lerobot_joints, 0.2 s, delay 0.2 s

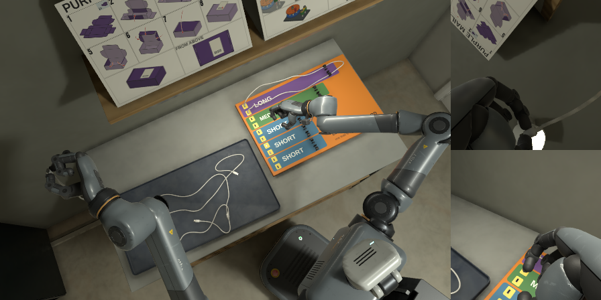R joints 79 112 -99 127 82 -19 59, 535 -334 172, 8 50 -86, 98 -18 -1, 13, tips 17 26 107, 26 67 108, 6 44 75, -13 40 67. L joints 130 59 -94 59 71 -37 -48, 753 276 803, 82 57 6, -57 82 1, 0, tips 17 -34 107, 25 -56 109, 6 -45 63, -14 -43 56. Torso joints 647. Base. Camera 325 154 1508, 22 -19 -96, -78 -62 -5
{"right_j1.pos": 78.5, "right_j2.pos": 111.8, "right_j3.pos": -98.7, "right_j4.pos": 127.4, "right_j5.pos": 81.9, "right_j6.pos": -19.0, "right_j7.pos": 59.4, "right_grip.pos": 13, "right_thumb_x.pos": 17.0, "right_thumb_y.pos": 26.0, "right_thumb_z.pos": 107.2, "right_index_x.pos": 25.8, "right_index_y.pos": 66.9, "right_index_z.pos": 108.5, "right_middle_x.pos": 5.6, "right_middle_y.pos": 43.8, "right_middle_z.pos": 74.8, "right_ring_x.pos": -13.1, "right_ring_y.pos": 40.1, "right_ring_z.pos": 66.6, "left_j1.pos": 129.8, "left_j2.pos": 59.3, "left_j3.pos": -93.5, "left_j4.pos": 59.2, "left_j5.pos": 70.7, "left_j6.pos": -36.7, "left_j7.pos": -47.6, "left_grip.pos": 0, "left_thumb_x.pos": 17.1, "left_thumb_y.pos": -34.4, "left_thumb_z.pos": 107.3, "left_index_x.pos": 24.7, "left_index_y.pos": -55.6, "left_index_z.pos": 108.9, "left_middle_x.pos": 5.6, "left_middle_y.pos": -45.0, "left_middle_z.pos": 63.0, "left_ring_x.pos": -13.6, "left_ring_y.pos": -43.0, "left_ring_z.pos": 56.3, "t1.pos": 647.4, "forward.pos": 0.0, "left.pos": 0.0, "turn_left.pos": 0.0}

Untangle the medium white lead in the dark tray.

{"right_j1.pos": 78.6, "right_j2.pos": 111.9, "right_j3.pos": -98.7, "right_j4.pos": 127.5, "right_j5.pos": 82.1, "right_j6.pos": -19.1, "right_j7.pos": 59.2, "right_grip.pos": 13, "right_thumb_x.pos": 17.1, "right_thumb_y.pos": 26.3, "right_thumb_z.pos": 107.2, "right_index_x.pos": 25.4, "right_index_y.pos": 66.4, "right_index_z.pos": 108.3, "right_middle_x.pos": 5.6, "right_middle_y.pos": 44.2, "right_middle_z.pos": 74.9, "right_ring_x.pos": -13.4, "right_ring_y.pos": 40.0, "right_ring_z.pos": 65.9, "left_j1.pos": 128.3, "left_j2.pos": 66.8, "left_j3.pos": -95.6, "left_j4.pos": 82.0, "left_j5.pos": 59.2, "left_j6.pos": -42.9, "left_j7.pos": -25.2, "left_grip.pos": 0, "left_thumb_x.pos": 19.3, "left_thumb_y.pos": -46.0, "left_thumb_z.pos": 102.3, "left_index_x.pos": 23.9, "left_index_y.pos": -44.4, "left_index_z.pos": 102.7, "left_middle_x.pos": 5.6, "left_middle_y.pos": -45.0, "left_middle_z.pos": 62.9, "left_ring_x.pos": -13.4, "left_ring_y.pos": -42.5, "left_ring_z.pos": 56.7, "t1.pos": 647.0, "forward.pos": 0.0, "left.pos": 0.0, "turn_left.pos": 0.0}
